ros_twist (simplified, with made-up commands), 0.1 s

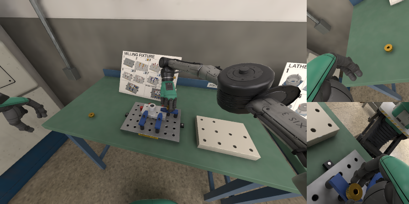R 524 -103 92, -1 0 -100, -100 -4 1, 28, tips 15 24 125, 24 66 126, 7 68 126, -10 40 66, -21 39 60. L 377 421 171, 0 0 -100, -98 -18 0, 50, tips 15 -15 125, 23 -79 126, 6 -79 125, -10 -40 66, -21 -39 60. Base. Head -2 35. Camera 130 -2 471, 75 -2 -66, -3 -100 0

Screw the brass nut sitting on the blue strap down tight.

right_twist: {linear: {x: -0.001, y: 0.000, z: -0.006}, angular: {x: -0.02, y: 0.00, z: -2.00}}
right_gripper: {position: 0.010}
right_thumb: {thumb_x: 0.010, thumb_y: 0.104, thumb_z: -0.036}
right_index: {index_x: -0.004, index_y: -0.049, index_z: -0.014}
right_middle: {middle_x: -0.005, middle_y: -0.048, middle_z: -0.019}
right_ring: {ring_x: 0.000, ring_y: 0.000, ring_z: -0.010}
right_little: {little_x: -0.001, little_y: 0.001, little_z: -0.010}
left_twist: {linear: {x: 0.000, y: 0.000, z: 0.000}, angular: {x: 0.00, y: 0.00, z: 0.00}}
left_gripper: {position: 0.050}
left_thumb: {thumb_x: 0.000, thumb_y: 0.000, thumb_z: 0.000}
left_index: {index_x: 0.000, index_y: 0.000, index_z: 0.000}
left_middle: {middle_x: 0.000, middle_y: 0.000, middle_z: 0.000}
left_ring: {ring_x: 0.000, ring_y: 0.000, ring_z: 0.000}
left_little: {little_x: 0.000, little_y: 0.000, little_z: 0.000}
cmd_vel: {linear: {x: 0.000, y: 0.000}, angular: {z: 0.00}}
head: {pan: 0.00, tilt: 0.00}
